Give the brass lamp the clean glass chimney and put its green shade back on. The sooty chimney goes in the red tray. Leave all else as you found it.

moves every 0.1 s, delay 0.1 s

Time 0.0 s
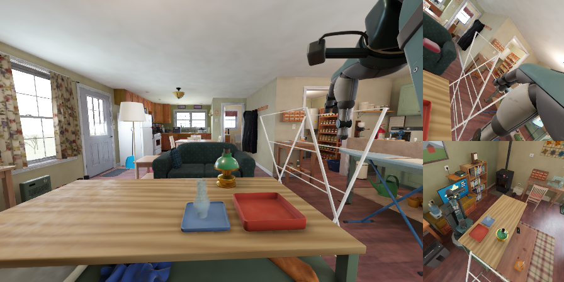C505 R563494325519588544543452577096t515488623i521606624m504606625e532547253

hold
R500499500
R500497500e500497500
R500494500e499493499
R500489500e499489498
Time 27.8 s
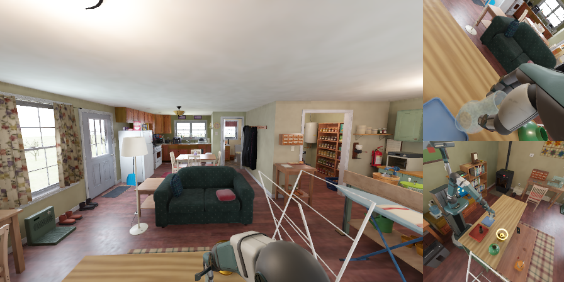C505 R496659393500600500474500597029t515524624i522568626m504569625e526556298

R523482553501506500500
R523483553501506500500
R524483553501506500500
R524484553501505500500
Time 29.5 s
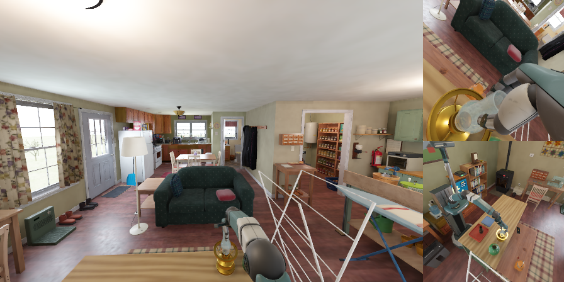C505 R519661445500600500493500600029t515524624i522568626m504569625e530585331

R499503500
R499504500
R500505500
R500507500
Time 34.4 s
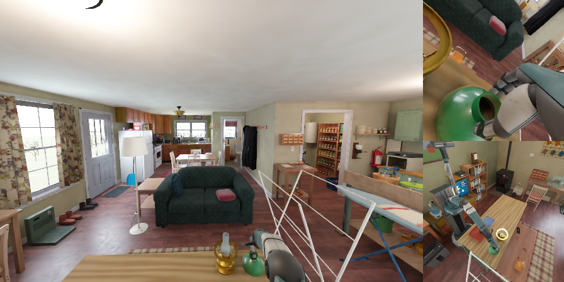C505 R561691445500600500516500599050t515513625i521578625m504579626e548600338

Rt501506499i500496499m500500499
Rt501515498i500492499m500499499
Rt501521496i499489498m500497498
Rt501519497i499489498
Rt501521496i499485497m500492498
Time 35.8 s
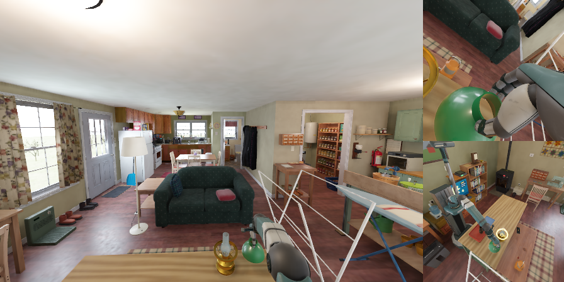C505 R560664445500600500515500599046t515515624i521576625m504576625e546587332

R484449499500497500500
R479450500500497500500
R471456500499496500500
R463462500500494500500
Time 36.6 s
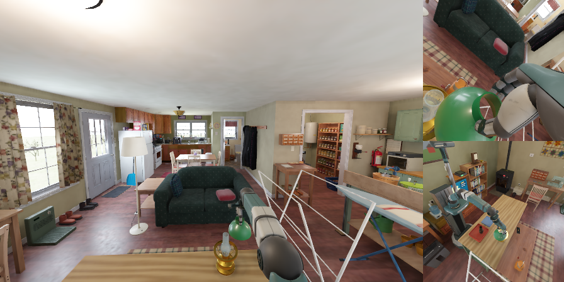C505 R534634445500600500501500600046t515515624i521576625m504576625e535580328

R461503499500494500500
R472502499500496500500
R485501499
hold
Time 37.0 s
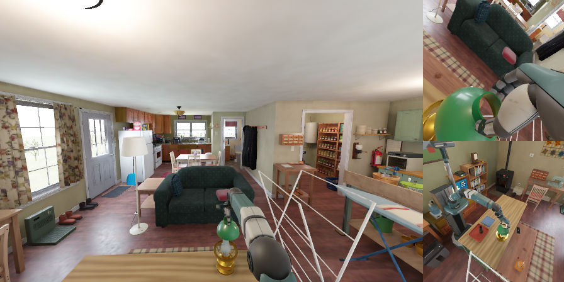C505 R520635445500600500494500600046t515515624i521576625m504576625e531580328

hold
R499499500500500500500
hold
hold
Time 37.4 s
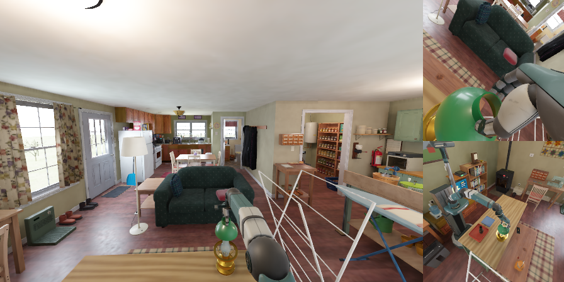C505 R519635445500600500493500600046t515515624i521576625m504576625e531580328

R500510500
R499521501
R498535501499501501500
R499543501
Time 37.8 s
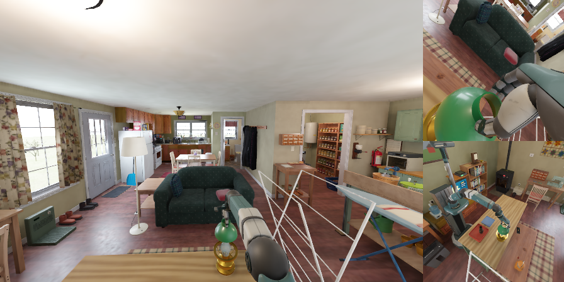C505 R518641445500600500493500600046t515515624i521576625m504576625e530582329

R500546500
R500542500
R500533499
R500523500
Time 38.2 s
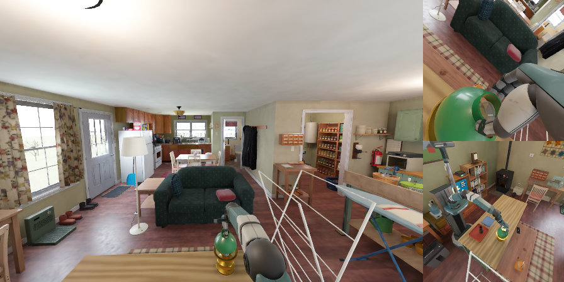C505 R518659445499600499494501600046t515515624i521576625m504576625e530586332

R501515500
R501512500
R500506500
hold
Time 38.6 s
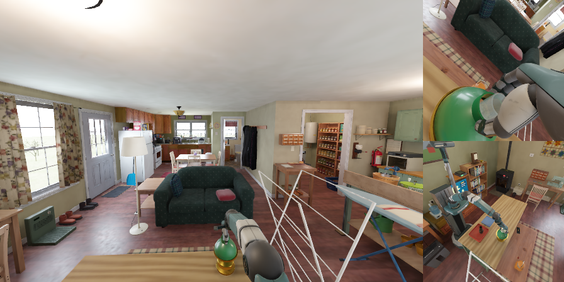C505 R518665446499600499494501600046t515515624i521576625m504576625e530587333

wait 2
Rt501510499i500493499m501496500
Rt500501500i500499500m500499500
Rt500498500i500502500m500502500
Rt500496500i500504500m500504500
Rt500493500i500509500m500509500
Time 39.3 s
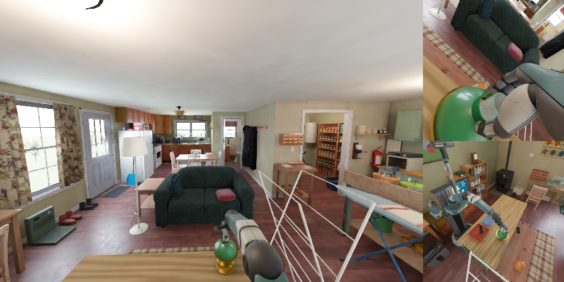C505 R518666446499600500494500600049t515513624i521577625m504577625e530587333

Ri500508500
Rt500497500m500505500
hold
R500493500t500495500i500506500m500506500
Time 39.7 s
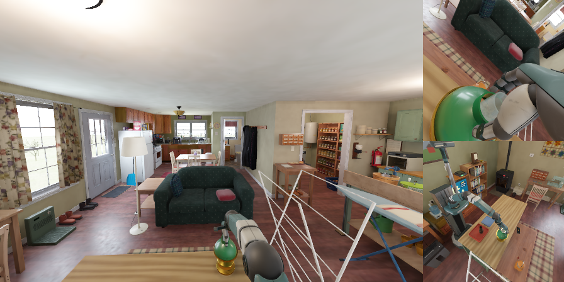C505 R518666446499600499494501600063t515507624i521585625m504585625e530588333

R500481500
R500465499
R501451499
R501447492
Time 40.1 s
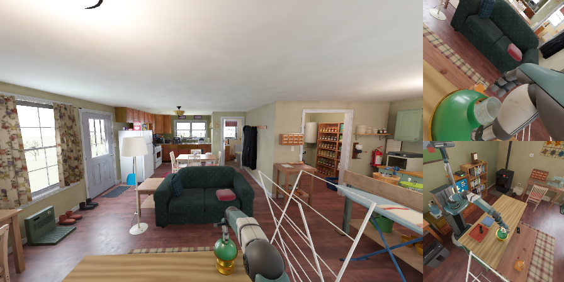C505 R518659445499600499494501600073t515503624i521591625m504591625e530585331

R502451480
R503463472
R503477471
R502490478
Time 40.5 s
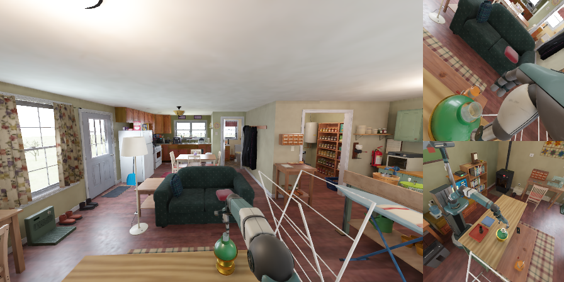C505 R519638437499600500494500600074t515502624i521591625m504591625e531571320

hold
R501500498
hold
R500500500
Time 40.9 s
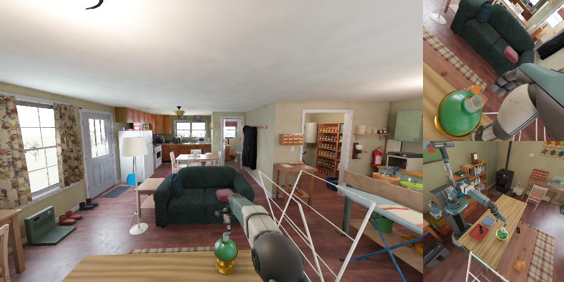C505 R519636433499600500494500600074t515502624i521591625m504591625e531569318

hold
hold
hold
hold
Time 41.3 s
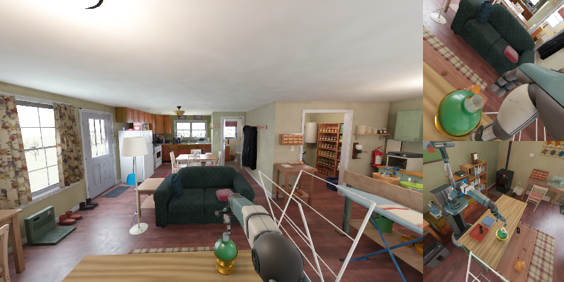C505 R519637433499600499494501600074t515502624i521591625m504591625e531569318

hold
hold
hold
hold
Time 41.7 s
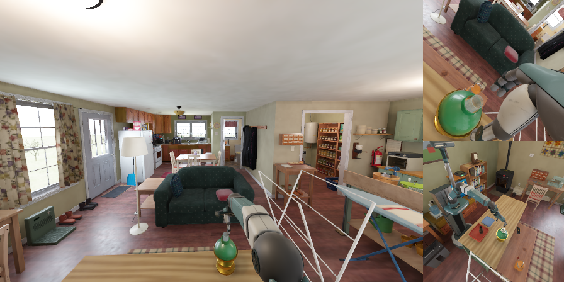C505 R519637433499600499494501600074t515502624i521591625m504591625e531569318

hold
hold
hold
hold
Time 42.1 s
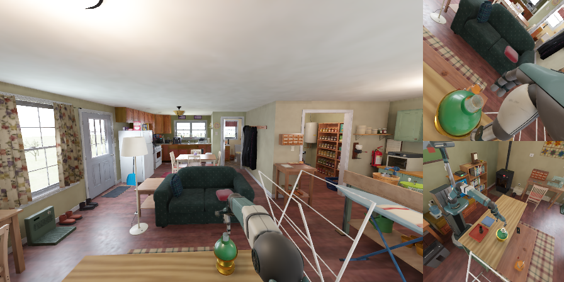C505 R519637433499600499494501600074t515502624i521591625m504591625e531569318

done
